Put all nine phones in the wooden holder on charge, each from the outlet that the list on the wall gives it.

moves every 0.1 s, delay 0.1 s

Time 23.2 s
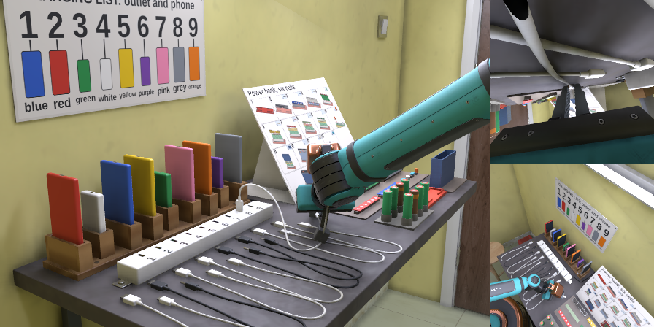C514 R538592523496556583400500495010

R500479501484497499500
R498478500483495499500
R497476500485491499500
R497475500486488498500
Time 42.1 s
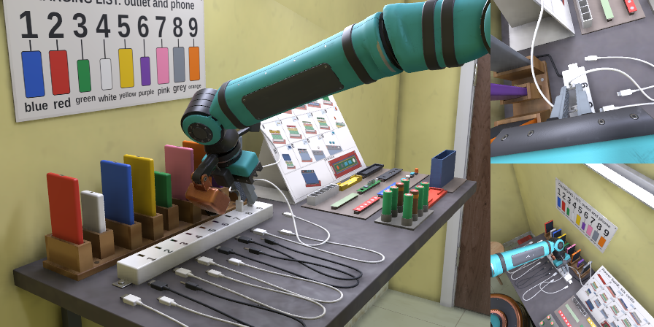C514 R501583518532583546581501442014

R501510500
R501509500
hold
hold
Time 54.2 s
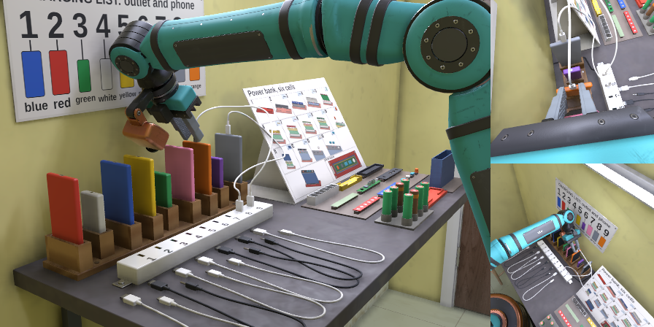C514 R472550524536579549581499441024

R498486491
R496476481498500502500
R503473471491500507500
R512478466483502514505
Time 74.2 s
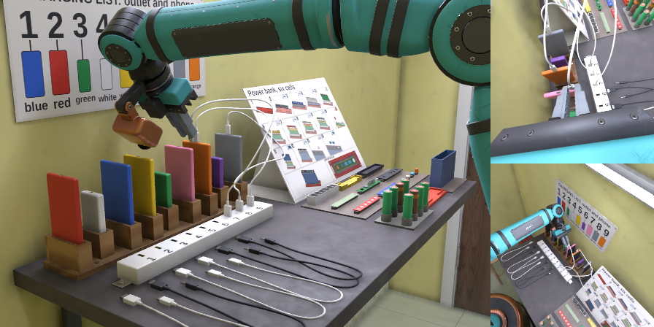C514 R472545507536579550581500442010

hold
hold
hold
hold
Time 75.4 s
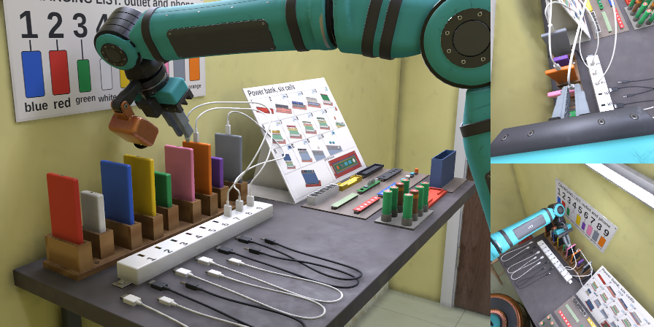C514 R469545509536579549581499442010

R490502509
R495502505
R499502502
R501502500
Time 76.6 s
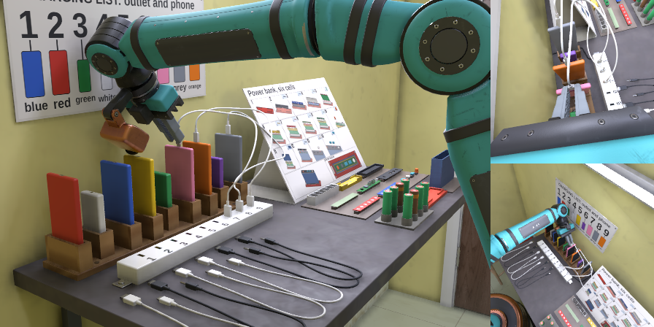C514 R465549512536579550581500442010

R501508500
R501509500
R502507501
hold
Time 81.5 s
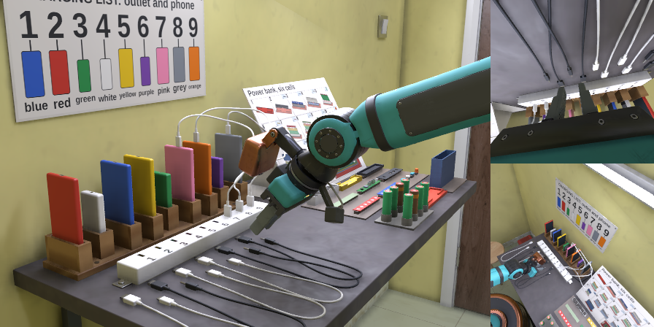C514 R505582472447577536444500417024

R496526502500503500500
R495531502500503500500
R498524500
R500513499
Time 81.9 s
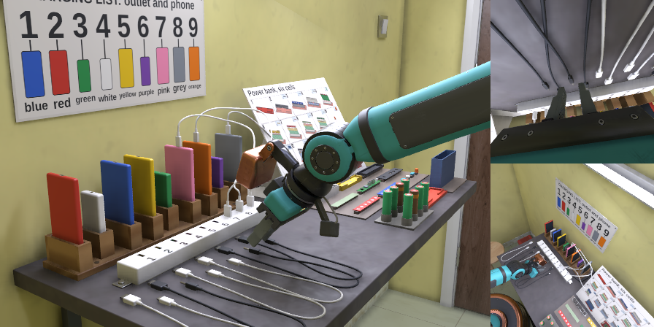C514 R504588472448577537442500419024

hold
hold
hold
R501499500500500500475
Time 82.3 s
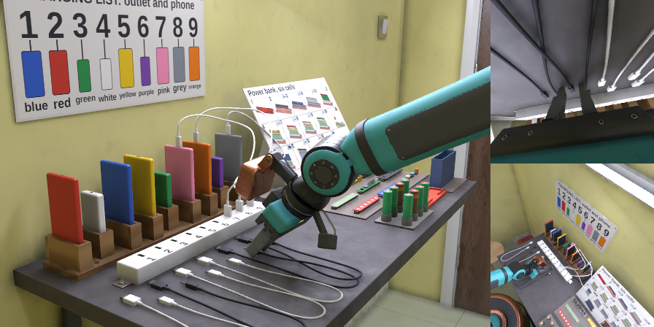C514 R504593472448577538441500419024

hold
hold
hold
hold
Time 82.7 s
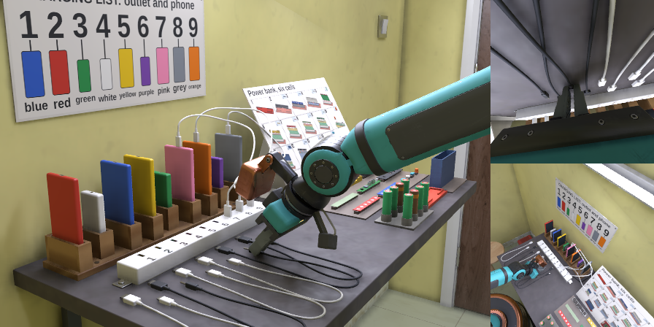C514 R504593472448577538441500419008

hold
R508491501500503500500
R516485502500505500500
R527486504500509500500
R533494506500511500500
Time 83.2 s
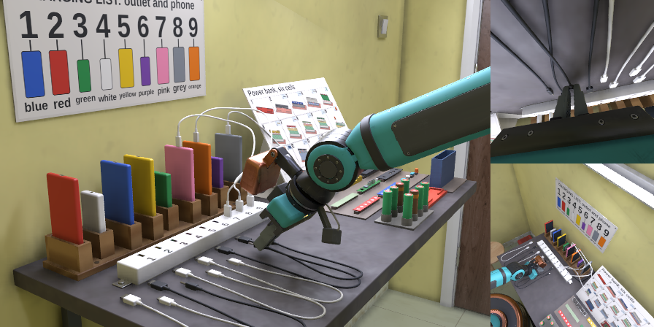C514 R507590473450577540438500421008

R529505506500510500500
R520510504
R510509502500503499500
hold
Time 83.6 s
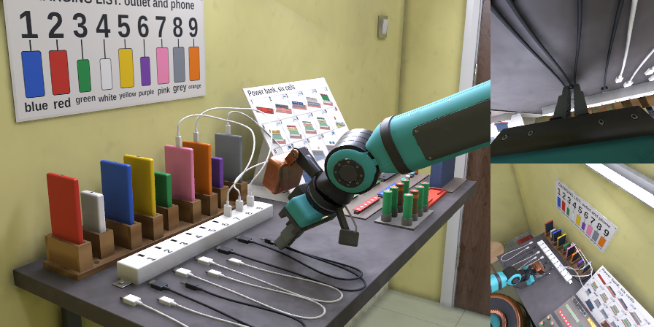C514 R516591475454577544431500428008

hold
R501499499
hold
hold
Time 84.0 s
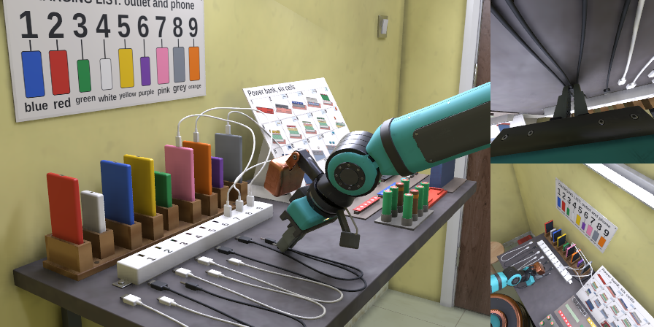C514 R517592475455577545430500429007

hold
R501499499500500500510
hold
hold
hold
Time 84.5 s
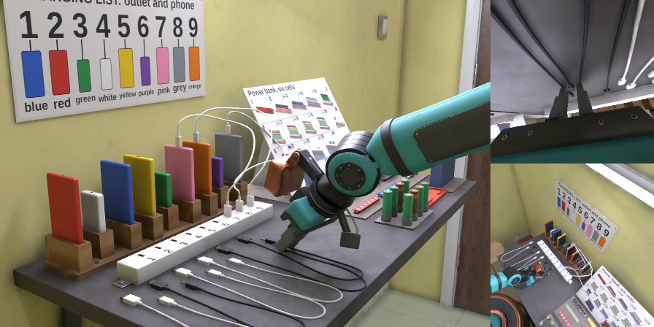C514 R517592475455577545430500429017

R499494500
R499486501
R493479505501498500512
R484478510501495500500
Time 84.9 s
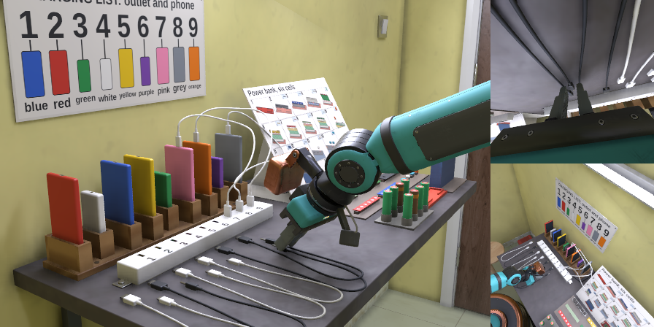C514 R517590475455577545430500429017

R474482516500492500500
R469486520500491501500
R469489520500491501500
R472491518500492501500
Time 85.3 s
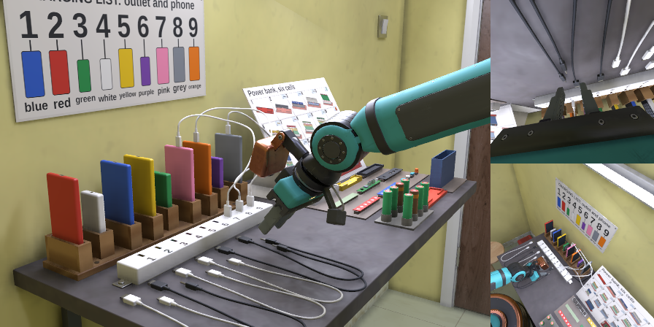C514 R510584479452577542435500424029

R480494513500494500500
R489497507
R497498502501498501500
hold
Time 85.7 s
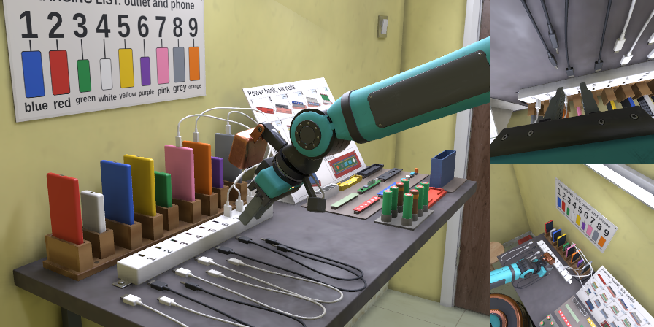C514 R501582485448577537442500419029

hold
hold
R499506501503500505500
R497512502507500510500
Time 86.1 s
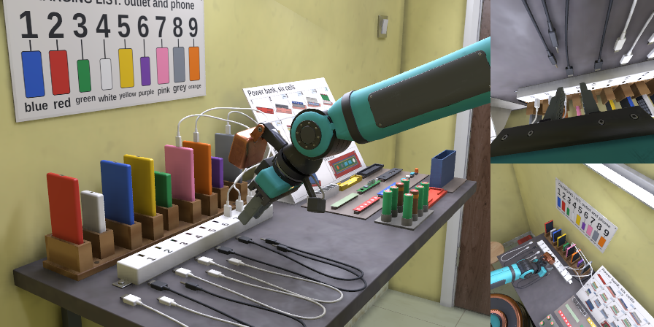C514 R500582486447577537443500418029

R497518502509500513500
R497519501509500513500
R499518501507500509500
R500516501
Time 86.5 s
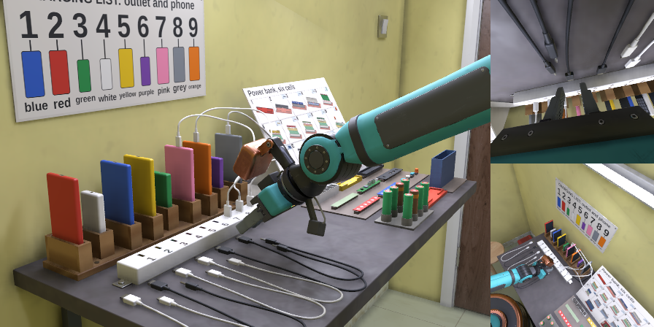C514 R499587486438565543443500418029

R501510500
hold
R501500500
hold
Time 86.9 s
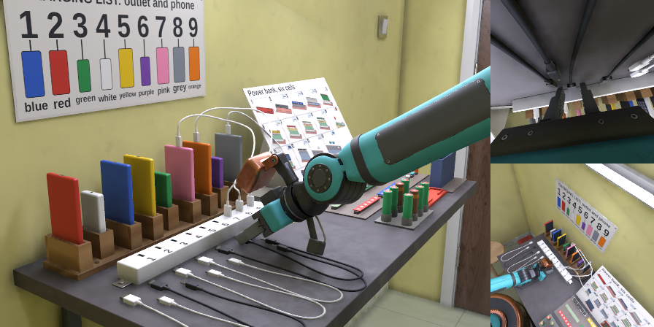C514 R499592487435561545443501418029

hold
R500499499500500501470
hold
R501499499
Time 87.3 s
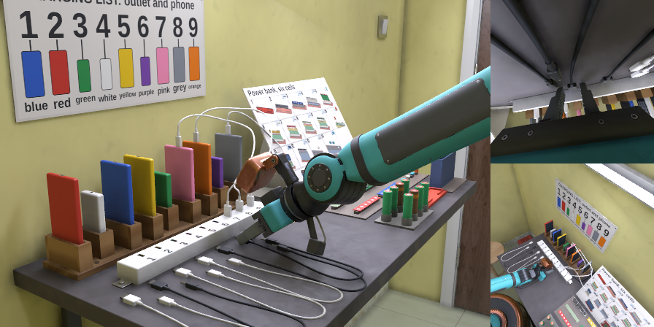C514 R499592487435561545443500418026

hold
hold
hold
R500489499499498498500
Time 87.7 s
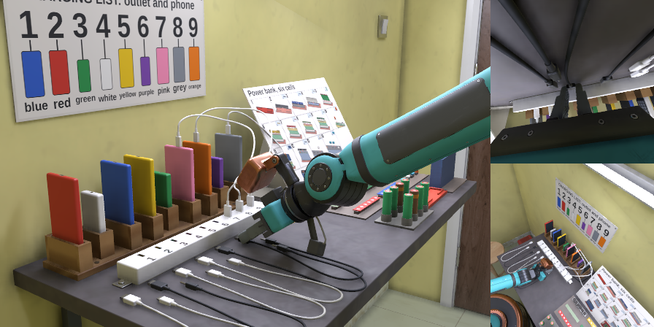C514 R499592487435561545443500418015

R500480499497496496500
R499476500495490491500
R498479499492485487500
R497485499491481483500
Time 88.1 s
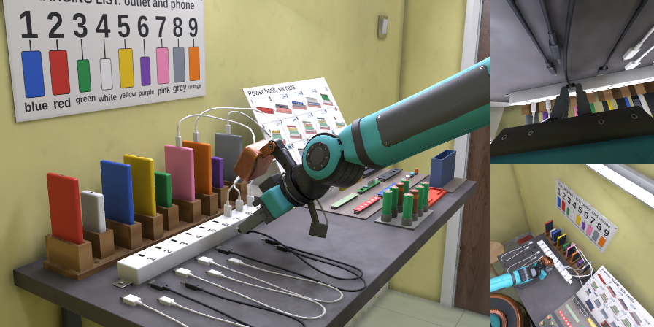C514 R499586487436567538449501414014

R498488499491480482500
R498490499493480481500
R499492499494481481500
R498493498495481480500
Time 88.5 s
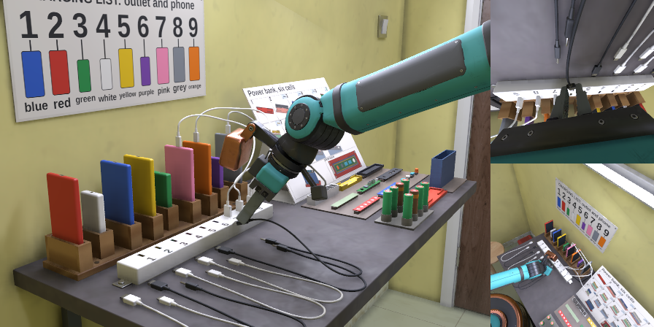C514 R498582486447583516472501404014

R498493498496480480500
R498493499497480480500
R498494499499480480500
R498495499500480479500
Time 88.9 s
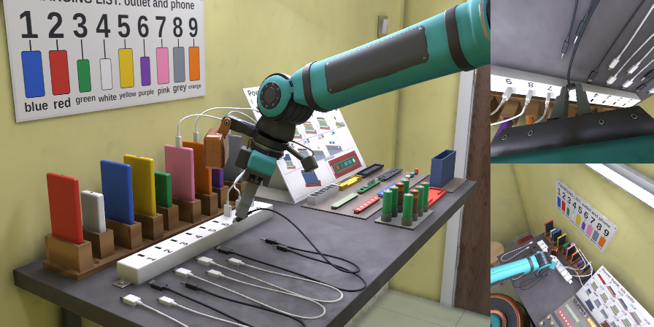C514 R497580486467594502496500400014

R497495499501480479500
R497496499502480479500
R497496500504480480500
R497496499505480481500
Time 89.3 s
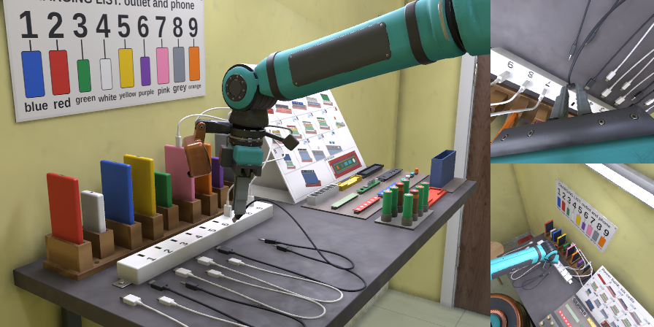C514 R496579486492600498521500402014

R497496500507481481500
R497497500508481481500
R497498501509481481500
R497498502510480482500
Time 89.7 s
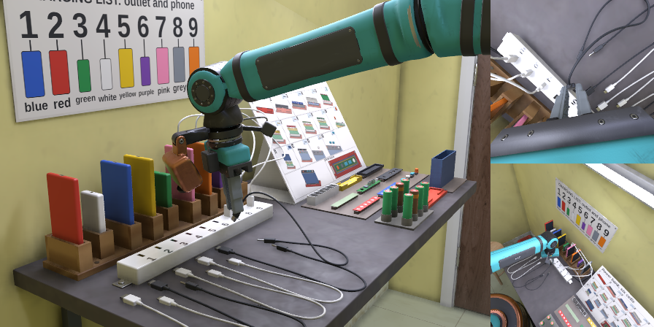C514 R494578486515598508545500411014

R497499502511480483500
R496499502512480484500
R495499503513480485500
R492499506514480486500
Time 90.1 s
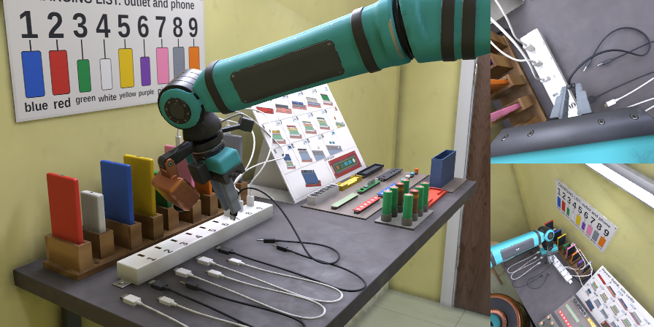C514 R493578487531591527566500425014

R489500509514481487500
R482501514511486491500
R477503518507492494500
R481502514
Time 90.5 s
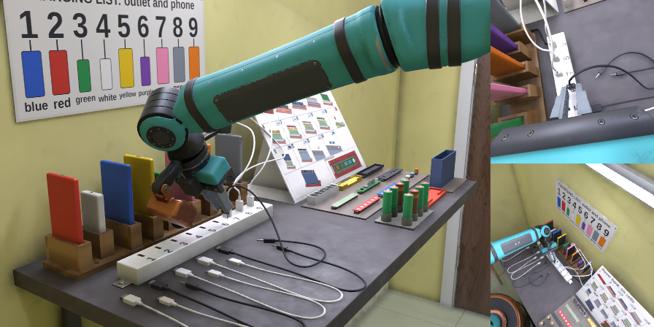C514 R488578491536580548580500440014

hold
R499498501501499501500
hold
hold
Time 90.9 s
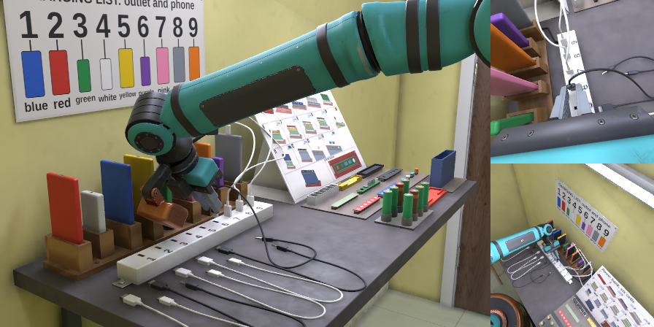C514 R484579493536579550581500442014

hold
hold
hold
R501501501
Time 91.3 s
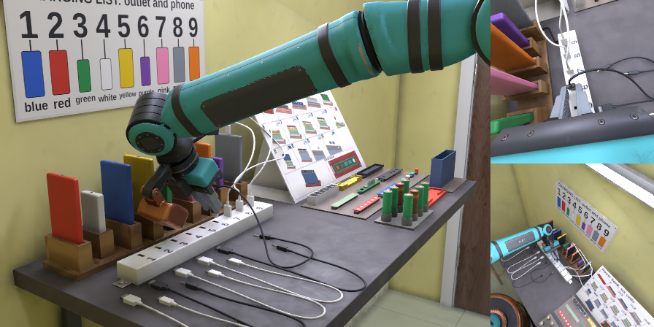C514 R484579493536579550581500442014

R501503501
R501504501
R502504500
R502503500
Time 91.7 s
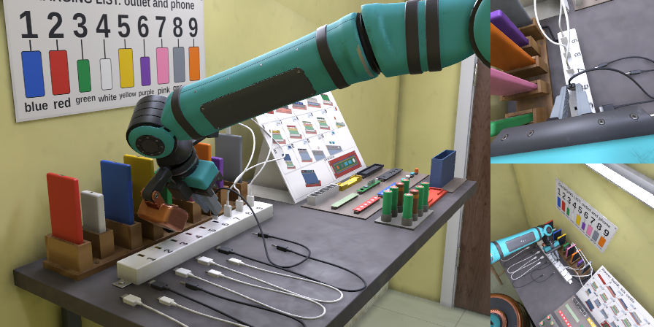C514 R484580494536579550581500442014

R502504500
R501504500
R501505500
R501506500
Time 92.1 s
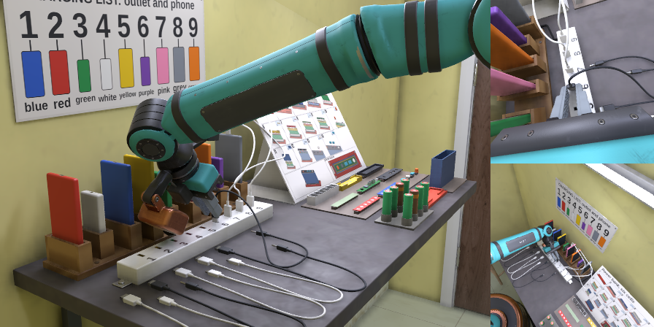C514 R484582493536578550581500442014

R501508500
R501508500
R501508500
R501509500
